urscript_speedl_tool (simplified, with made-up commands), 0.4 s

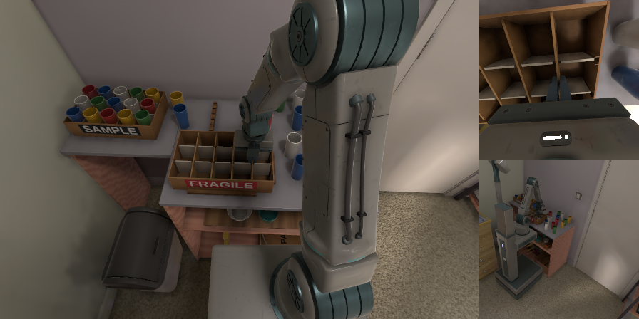R 41 625 446, 0 100 0, 100 0 -4, 3. Base. Head 0 54. Camera 685, 0 81 58, 100 0 0

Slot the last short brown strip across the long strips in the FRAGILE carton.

speedl(in_tool([0.000, 0.000, 0.011, 0.00, 0.00, 0.00]), a=5)
rq_move(255)
set_base([0.000, 0.000, 0.000])
set_head([0.00, 0.00])
